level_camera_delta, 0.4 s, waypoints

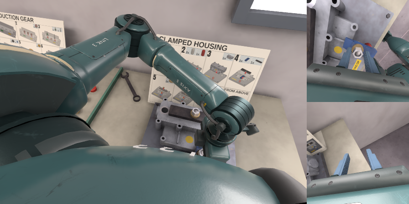R 494 366 75, 38 71 60, 84 1 -54, 47. L 153 457 161, -1 100 0, -11 0 -99, 35. Base. Head 38 52. Camera 1420, 0 79 62, 100 0 0

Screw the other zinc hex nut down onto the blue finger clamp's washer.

R500500500 L500500500501399500500 B500500500
